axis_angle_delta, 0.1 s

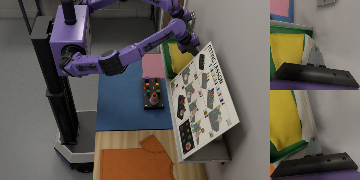R 687 -233 476, 61 0 -80, 80 0 61, 2. L 687 -34 478, 61 0 -79, 79 0 61, 2. Base. Camera 319 -1231 1367, 4 66 -75, 100 -4 2

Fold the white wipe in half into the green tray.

right position: -1.4 0.0 -1.1; rotation: 0.00 1.00 -0.01 2.0; gripper: 0.1
left position: -1.3 0.1 -1.1; rotation: 0.02 1.00 0.00 2.0; gripper: 0.2
base: 0.0 0.0 0.0
